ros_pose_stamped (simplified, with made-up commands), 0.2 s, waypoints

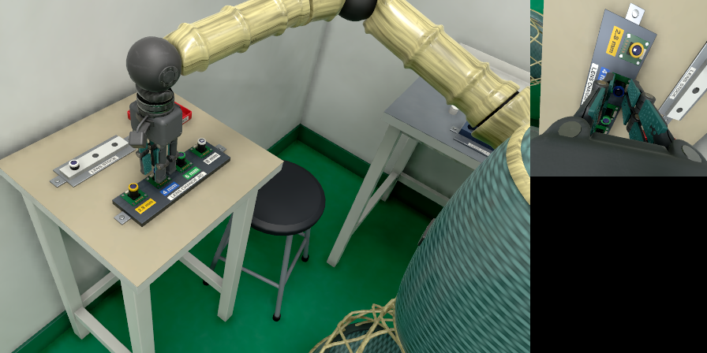R 692 202 855, 0 0 -100, 100 7 0, 24. Base. Camera 230 625 1480, 33 -63 -71, -80 -59 15
pose: {position: {x: 0.6923, y: 0.2018, z: 0.8551}, orientation: {x: -0.682, y: -0.732, z: 0.001, w: 0.001}}
gripper: {position: 0.0244}
base: {forward: 0.0000, left: 0.0000, turn_left: 0.000}

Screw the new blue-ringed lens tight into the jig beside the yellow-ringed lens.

pose: {position: {x: 0.6924, y: 0.2017, z: 0.8549}, orientation: {x: -0.500, y: -0.866, z: 0.001, w: 0.001}}
base: {forward: 0.0002, left: 0.0000, turn_left: 0.000}
